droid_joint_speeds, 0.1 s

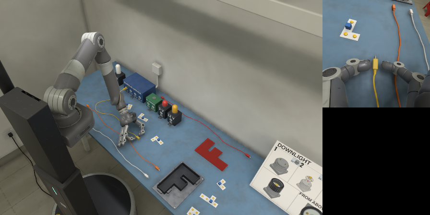R joints -19 73 -14 114 137 -41 87, 370 -170 12, -26 -71 -65, -97 22 13, 21, tips 0 -24 157, 30 125 156, 0 21 160, -30 125 157. Torso joints 894. Base. Camera -423 -861 1324, 59 38 -71, 54 -84 -1

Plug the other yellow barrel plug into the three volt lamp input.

[0.00, 0.04, -0.01, -0.02, -0.01, 0.02, 0.01, 0.86, 0.000, 0.000, 0.000, 0.000, 0.000, 0.000, 0.000, 0.000, 0.000, 0.000, 0.000, 0.000, 0.000, 0.000, 0.000, 0.00]
